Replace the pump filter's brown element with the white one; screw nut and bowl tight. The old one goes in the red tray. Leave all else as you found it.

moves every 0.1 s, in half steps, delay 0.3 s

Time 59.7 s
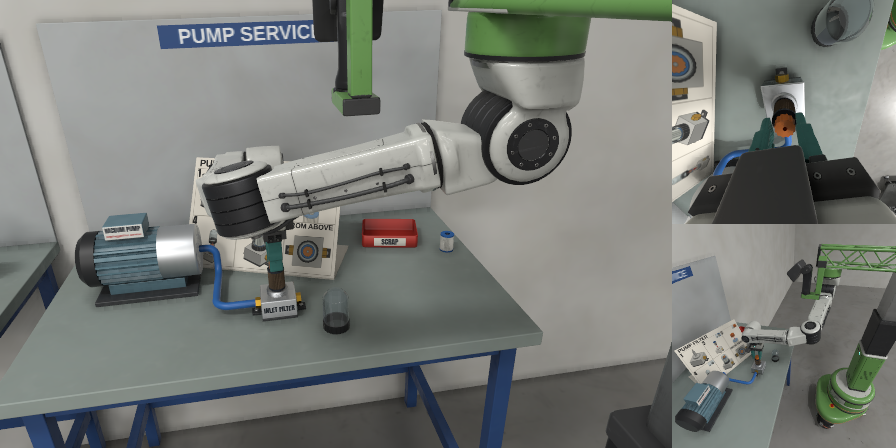C525 R463632492500600500515500401033e466559411

R500500498500600500500
R500498500502562500500
R500498500502522500500
hold
hold
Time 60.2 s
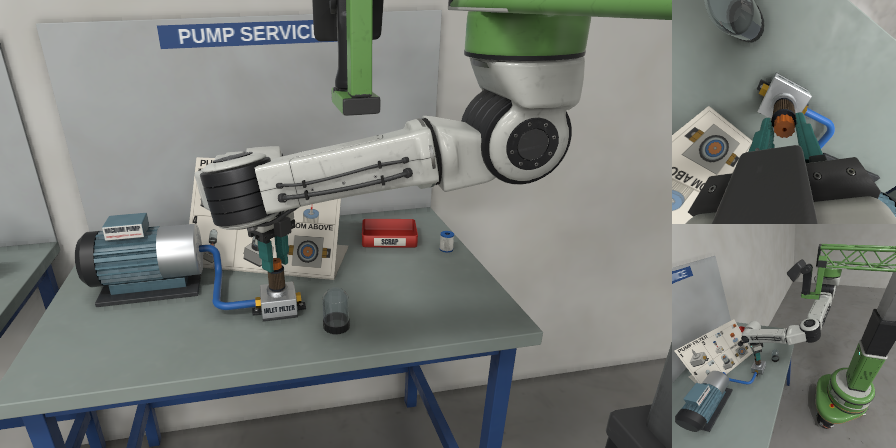C525 R463632492500600500429500429033e466556411

R500500500500500500467
hold
hold
hold
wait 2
R500498500500492500500
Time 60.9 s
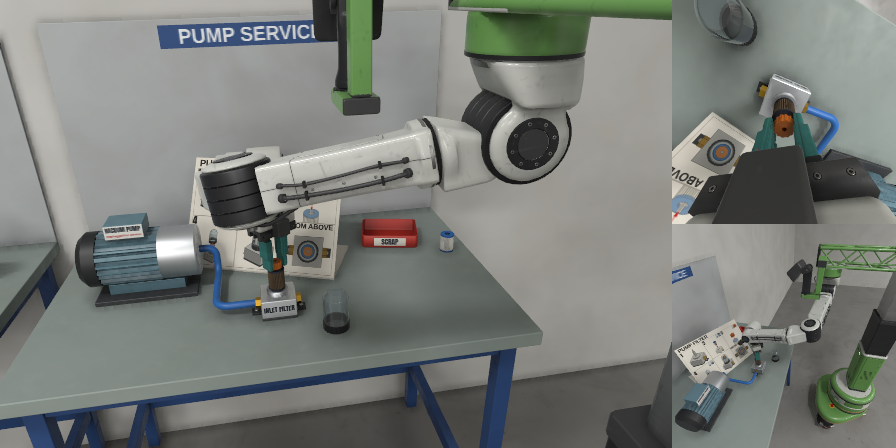C525 R463632492500600500426500432027e466556411

R500498500500454500500e500500502
R500498500500416500500
R500498500500398500500
R500498500500394500500e502510498
R500498500500392500500
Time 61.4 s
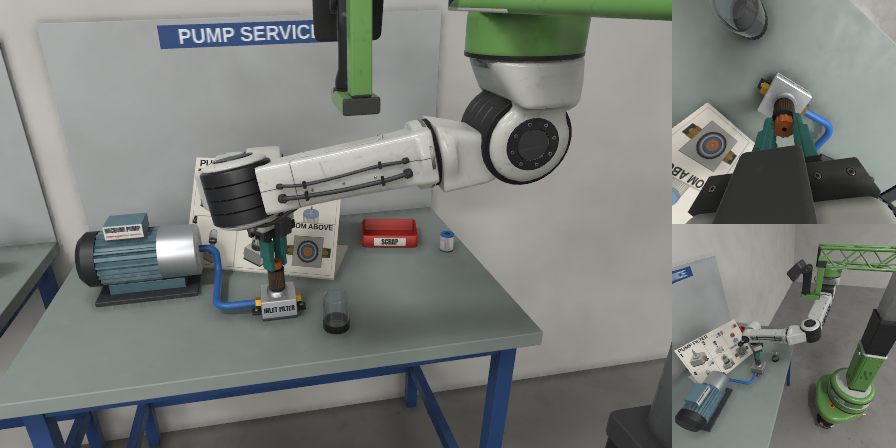C525 R462632492500600500444500417026e466556411

R500498500500392500500e502510500
R500498500500394498500
R500498500500394498500
R500498500500392500500e504514501
R500498500500392500500
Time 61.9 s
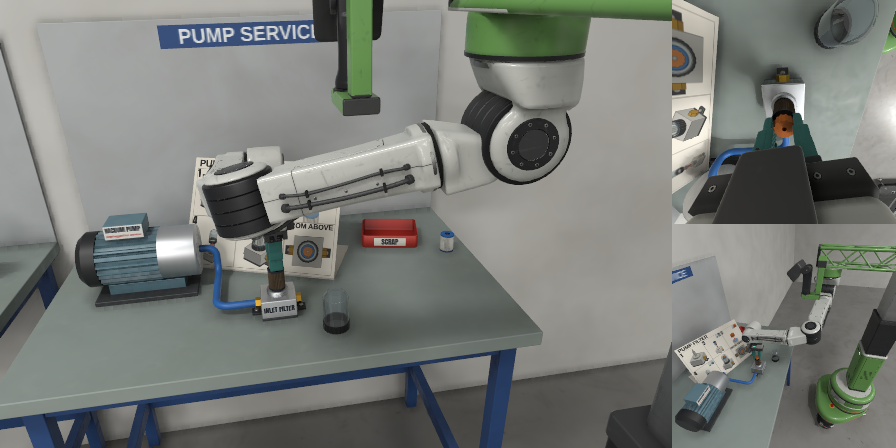C525 R462632492500600500539500408026e466559410

R500498500500394498500e504514501
R500498500500394498500
R500498500500392500500
R500498500500392500500e506520501
R500498500500394498500
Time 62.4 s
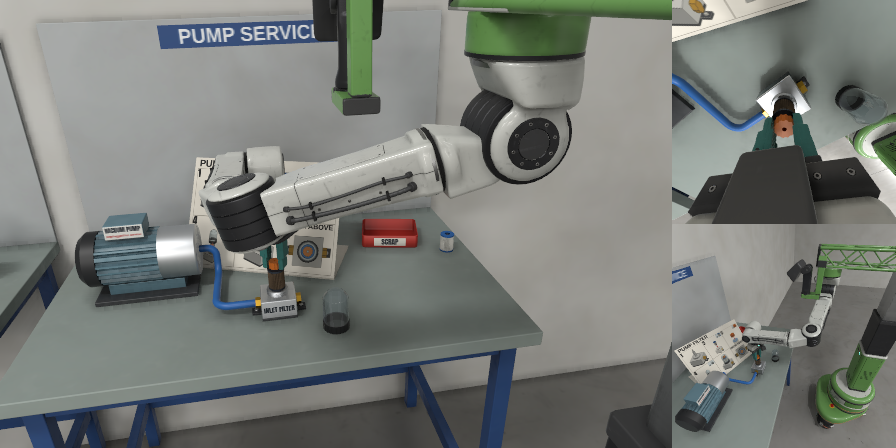C525 R463632492500600500599500483026e468564410

R500498500500394498500e506518501
R500498500500392498500
R500498500500392500500e508522499
R500498500500392500500
R500498500502394500500e508522499
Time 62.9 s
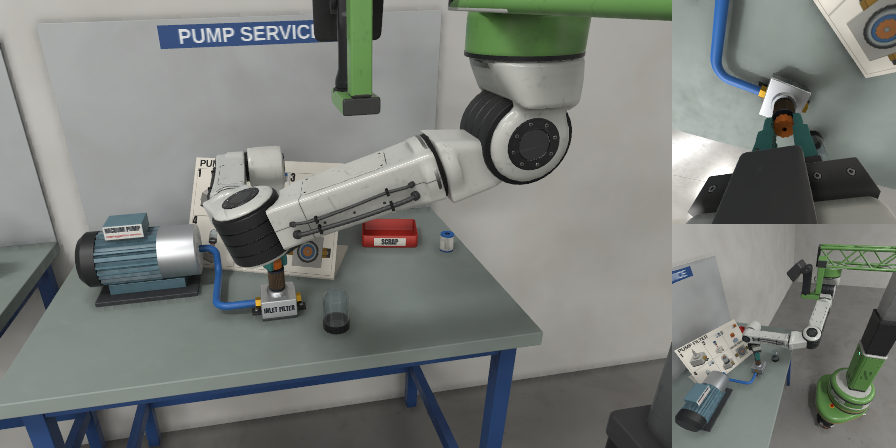C525 R463632492500600500567500574026e469569410

R500498500502394500500
R500498500500392500500e510522502
R500498500500392500500
R500498500502394500500
R500498500500394500500e514526502
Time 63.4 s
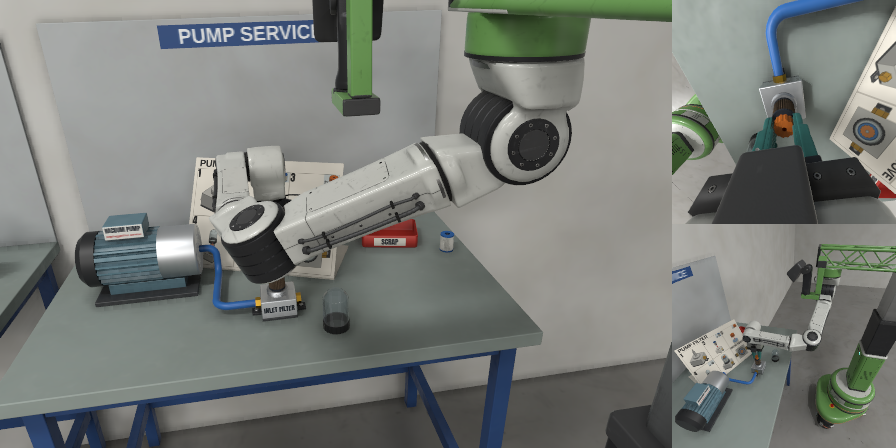C525 R463632492500600500473500596026e472576410

R500498500500400500500
R500498500502438500500
R500498500500478500500
hold
hold
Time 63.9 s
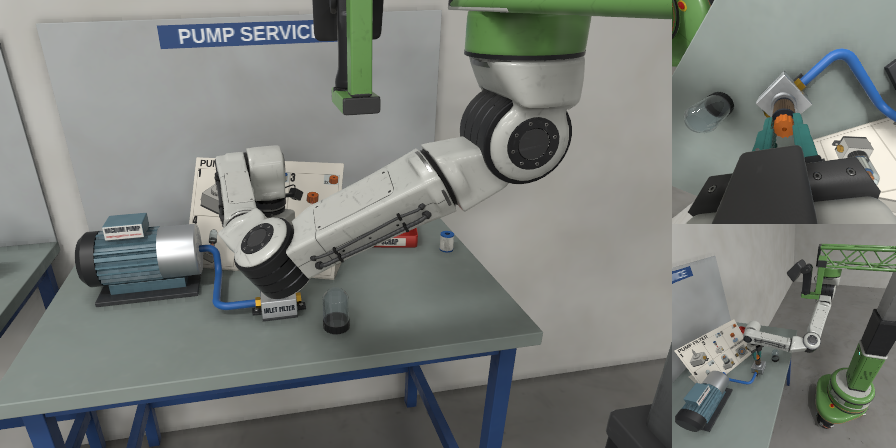C525 R463632492500600500406500535026e475583411

R500498500500500500514
R500498500500500500507
hold
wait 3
R502500500500508500500
R500500500500546500500e491484494
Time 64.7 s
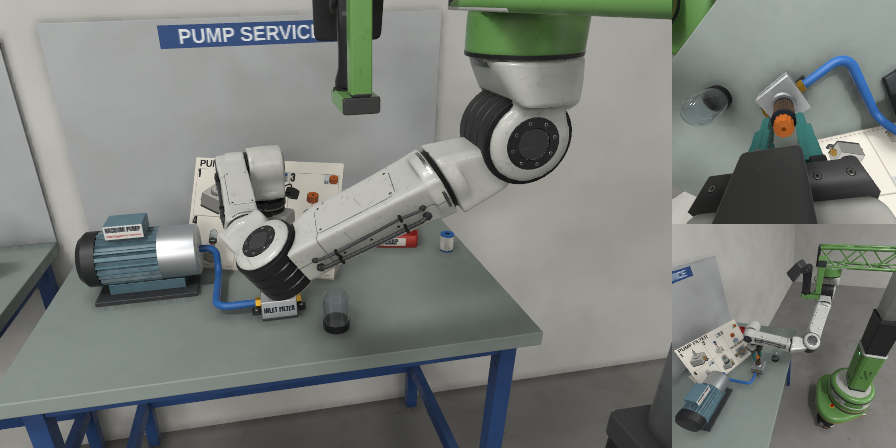C525 R462631492500600500405500531033e476584411

R500500500500584500500
R500498498500602500500e485470493
R502500500500606500500
R500498500500606500500e487472496
R500500500500608500500
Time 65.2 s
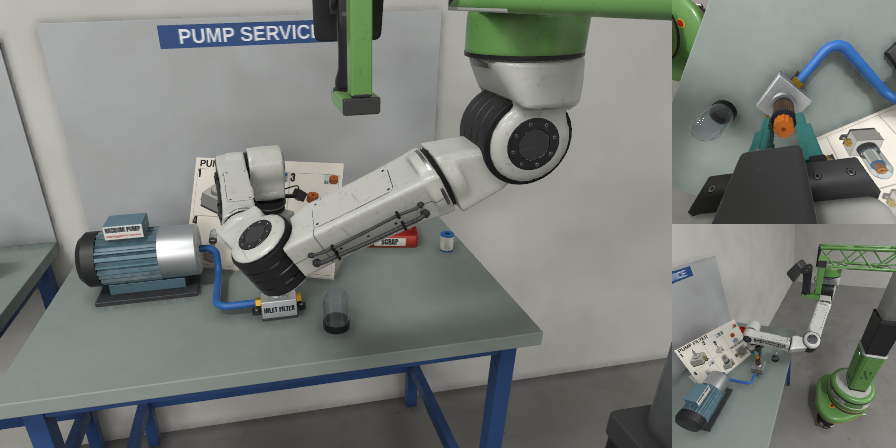C525 R462631492500600500420500560033e474581411

R498498498500608500500e489474496
R500498498500606500500
R500500500500606500500e490474498
R500500500500606498500
R500500500500606500500
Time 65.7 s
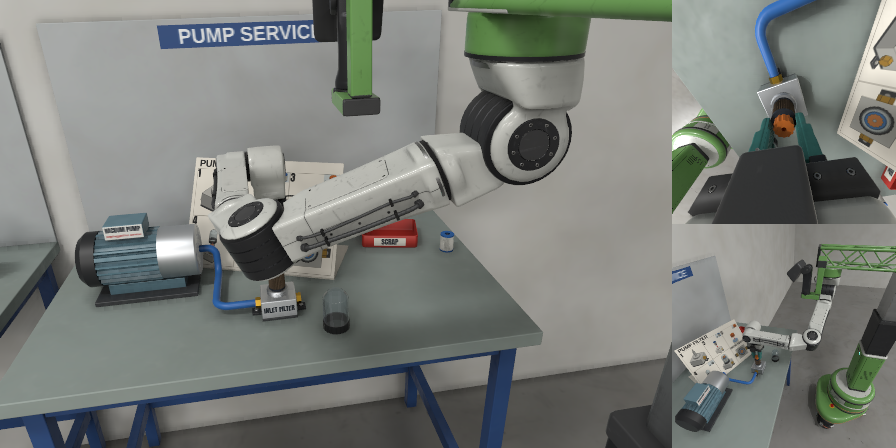C525 R463631492500600500508500600033e471574410

R500500500500608500500e492476501
R500498500500608500500
R500498500500606500500
R502498500500606500500e494478499
R500500500500606500500
